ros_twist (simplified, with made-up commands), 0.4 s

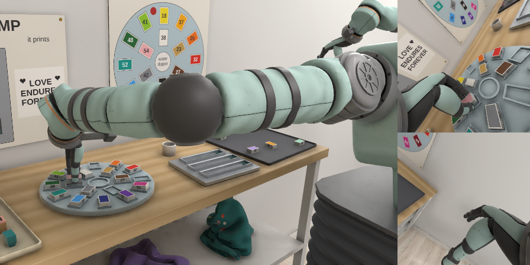R 506 -267 1009, 0 0 -100, 100 0 0, 81, tips 13 -10 103, 18 89 104, 3 90 105. L 437 585 836, 4 -1 -100, -97 25 -4, 14, tips 13 -26 104, 18 -52 106, 4 -53 105. Base. Camera -345 805 1199, 79 -53 -31, -55 -84 5

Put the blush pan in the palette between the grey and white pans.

right_twist: {linear: {x: 0.000, y: 0.000, z: 0.000}, angular: {x: 0.00, y: 0.00, z: 0.00}}
right_gripper: {position: 0.081}
right_thumb: {thumb_x: 0.000, thumb_y: 0.000, thumb_z: 0.000}
right_index: {index_x: 0.000, index_y: 0.000, index_z: 0.000}
right_middle: {middle_x: 0.000, middle_y: 0.000, middle_z: 0.000}
left_twist: {linear: {x: -0.003, y: 0.001, z: -0.015}, angular: {x: 0.02, y: 0.03, z: 0.02}}
left_gripper: {position: 0.000}
left_thumb: {thumb_x: 0.000, thumb_y: 0.000, thumb_z: 0.000}
left_index: {index_x: 0.000, index_y: 0.000, index_z: 0.000}
left_middle: {middle_x: 0.000, middle_y: 0.000, middle_z: 0.000}
cmd_vel: {linear: {x: 0.000, y: 0.000}, angular: {z: 0.000}}
